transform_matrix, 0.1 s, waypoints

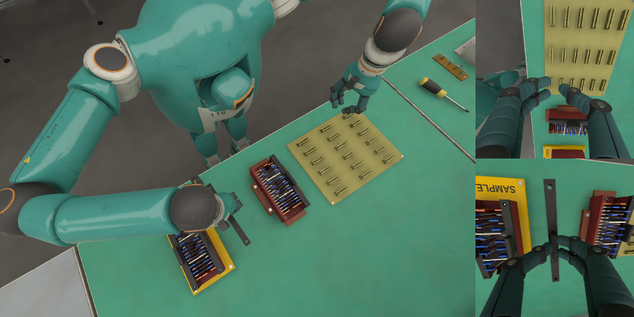R 417 -179 154, -2 15 -99, -6 99 15, 3, tips 0 -10 144, 12 10 146, -12 10 146. L 345 262 187, 1 0 -100, 100 -2 1, 11, tips 0 15 145, 12 -14 146, -12 -14 147. Base. Camera 501 -175 713, -32 17 -93, 53 85 -3
right matrix: -0.998 -0.064 -0.023 0.417 -0.066 0.986 0.152 -0.179 0.013 0.153 -0.988 0.154; gripper: 0.003; thumb: 0.000 -0.010 0.144; index: 0.012 0.010 0.146; middle: -0.012 0.010 0.146
left matrix: 0.019 1.000 0.007 0.345 1.000 -0.019 -0.001 0.262 0.000 0.007 -1.000 0.187; gripper: 0.011; thumb: 0.000 0.015 0.145; index: 0.012 -0.014 0.146; middle: -0.012 -0.014 0.147
base: 0.000 0.000 0.000

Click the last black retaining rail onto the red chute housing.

right matrix: -0.997 -0.073 -0.022 0.418 -0.075 0.984 0.161 -0.141 0.010 0.163 -0.987 0.154; gripper: 0.000; thumb: 0.000 0.029 0.115; index: 0.012 -0.021 0.127; middle: -0.012 -0.022 0.127
left matrix: 0.018 1.000 0.007 0.346 1.000 -0.018 -0.002 0.262 -0.002 0.007 -1.000 0.187; gripper: 0.010; thumb: 0.000 0.014 0.145; index: 0.012 -0.013 0.146; middle: -0.012 -0.013 0.147
base: -0.001 0.000 0.000
